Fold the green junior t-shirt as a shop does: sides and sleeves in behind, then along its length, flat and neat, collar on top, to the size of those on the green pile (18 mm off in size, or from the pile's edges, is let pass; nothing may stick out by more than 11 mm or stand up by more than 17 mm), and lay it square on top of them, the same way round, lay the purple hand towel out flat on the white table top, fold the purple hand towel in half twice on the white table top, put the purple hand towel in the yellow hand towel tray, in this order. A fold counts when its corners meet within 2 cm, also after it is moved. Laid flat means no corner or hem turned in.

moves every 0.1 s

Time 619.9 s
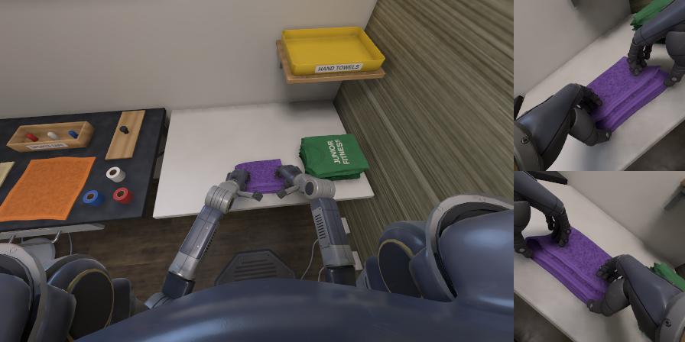C559 R525670337482598505470489595050t515514625i521579625m504580625r488580622l472582609e551627233 L489670333517598509489511401050t515486624i521421625m504420625r488420622l472417609e447629231 E494560

R499501500500500500500i500495500m500495500r500495500l500495500 L500501501500500500500i500505500m500505500r500505500l500505500
R499501502501500501500t500505500i500495500r500495500l500495500 L500502502501500500500t500495500i500505500r500505500l500505500
R499501502t500505500i500495500m500495500r500495500l500495500 L500502502501500500500t500496500i500505500m500505500r500505500l500505500
R499501502501500500500t500505500i500495500m500495500r500495500l500495500 L500501501501500500500t500496500i500505500m500505500r500505500l500505500
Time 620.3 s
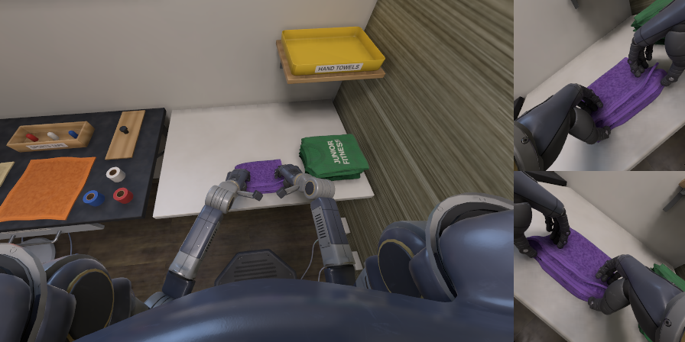C559 R524670338481598507470488595039t515520625i521574626m504574625r488574622l472575609e551627234 L489670334517598511489513401039t515481624i521427626m504426625r488426622l472424609e447629231 E494560

R499501502502500500500i500495500r500495500l500495500 L500501502501500500500t500496500i500505500m500505500r500505500l500505500
R499501502t500505500i500494500m500496501r500495500l500495500 L500502502501500500500t500496500i500506500m500505500r500505500l500505500
R499501502501500501500t500505500i500494500m500496501r500495500l500495500 L500502502502500500500t500496500i500506500m500505500r500505500l500505500
R499501502501500501500t500505500i500494500m500496501r500495500l501495500 L500501502t500495500i500506500m500505500r500505500l500505500
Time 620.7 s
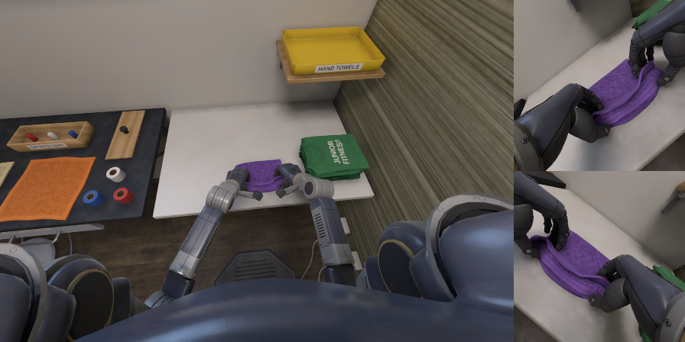C559 R524670340480598509470485594028t516525625i521567626m504568625r488568622l472569609e551627234 L489670336517598514489516402030t515477625i521433626m504432625r488431622l472431609e447629231 E494560

R499501502501500500500t499506500i500494500m500495500r500495500l501495500 L500501502501499500500t500495500i500506500m500505500r500505500l500505500
R499501502502500500500t499506500i500494500m500495500r500494500l500495500 L500502502501500499500t500495500i500507500m500505500r500505500l500505500
R499501502t500507499i500493499m500495500r500494500l500495500 L500502502502500499500t500494499i500507499m500505500r500505500l501506500
R499501502501500501500t500508499i500493499m500495500r500494500l500495500 L500501502t500493499i500507499m500505500r500505500l501506500
